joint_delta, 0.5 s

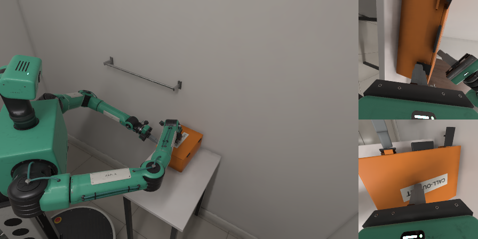R joints 81 2 -90 62 73 -62 -68, 736 130 137, 33 28 -90, 68 59 43, 0. L joints 39 57 -62 107 -121 12 -91, 630 197 93, 66 -66 -37, 23 -29 93, 0. Torso joints 655. Base. Camera 319 -752 1063, 34 72 -61, 93 -35 10

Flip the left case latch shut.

R495498498493502501495504 L608552407496666476397501 B500500500
